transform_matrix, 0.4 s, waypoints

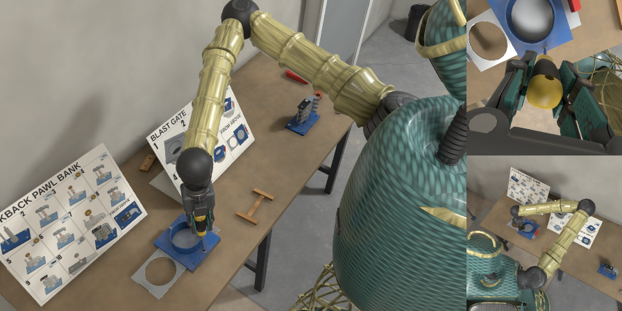R 541 -65 1086, 0 0 -100, -94 -34 0, 31. Base. Camera 377 542 2028, 8 -67 -74, -99 -12 0
matrix: 0.345 -0.939 -0.002 0.541 -0.939 -0.345 -0.001 -0.065 0.000 0.002 -1.000 1.086; gripper: 0.031
base: 0.000 0.000 0.000

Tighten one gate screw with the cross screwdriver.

matrix: -0.468 -0.884 -0.002 0.541 -0.884 0.468 0.004 -0.065 -0.003 0.004 -1.000 1.084; gripper: 0.010
